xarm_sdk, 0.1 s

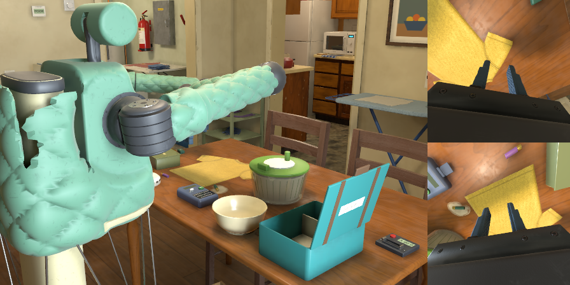R 627 325 175, 0 -1 -100, 22 98 -1, 35. L 853 482 161, 0 0 -100, 79 61 0, 35. Base. Camera -498 -1190 720, 62 74 -28, 76 -64 -1
right.set_servo_cartesian([627.2, 325.1, 175.0, -179.5, 0.1, 167.5])
right.set_gripper_position(269)
left.set_servo_cartesian([853.3, 482.2, 160.7, -179.8, 0.1, 127.9])
left.set_gripper_position(270)
base.move(0.0, 0.0, 0.0)

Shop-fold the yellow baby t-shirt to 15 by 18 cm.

right.set_servo_cartesian([630.1, 364.2, 152.2, -180.0, 0.4, 172.0])
right.set_gripper_position(246)
left.set_servo_cartesian([856.4, 490.3, 144.5, -179.8, 0.1, 124.4])
left.set_gripper_position(247)
